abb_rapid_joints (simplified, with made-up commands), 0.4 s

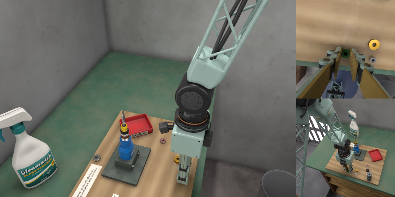R joints 2 34 131 0 15 -2, 595 -18 49, 0 0 -100, 0 -100 0, 22. Torso joints 148. Camera 555 454 727, 25 -74 -62, -95 -32 0
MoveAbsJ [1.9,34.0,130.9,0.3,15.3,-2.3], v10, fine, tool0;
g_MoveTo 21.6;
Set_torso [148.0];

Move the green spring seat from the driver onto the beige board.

MoveAbsJ [1.9,34.1,131.0,0.3,15.0,-2.3], v10, fine, tool0;
g_MoveTo 40.9;
